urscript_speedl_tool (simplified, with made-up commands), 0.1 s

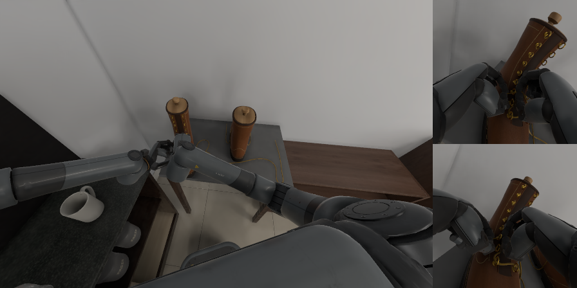R -164 520 438, -13 83 54, 3 -54 84, 0, tips 17 39 108, 24 51 109, 6 44 68, -13 42 60. L -191 534 424, 82 43 37, 45 -9 -89, 0, tips 17 -40 108, 24 -51 110, 6 -45 65, -13 -42 58. Base. Camera 631, 0 76 65, 100 0 0

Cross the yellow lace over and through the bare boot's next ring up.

right: speedl(in_tool([0.000, 0.000, 0.000, 0.00, 0.00, 0.00]), a=5)
right: rq_move(255)
right: set_thumb([0.000, 0.000, 0.000])
right: set_index([0.000, 0.000, 0.000])
right: set_middle([0.000, -0.015, 0.012])
right: set_ring([0.001, 0.007, 0.016])
left: speedl(in_tool([0.000, 0.000, 0.000, 0.00, 0.00, 0.00]), a=5)
left: rq_move(255)
left: set_thumb([0.000, 0.000, 0.000])
left: set_index([0.000, 0.000, 0.000])
left: set_middle([0.000, 0.000, 0.000])
left: set_ring([0.000, 0.000, 0.000])
set_base([0.000, 0.000, 0.00])
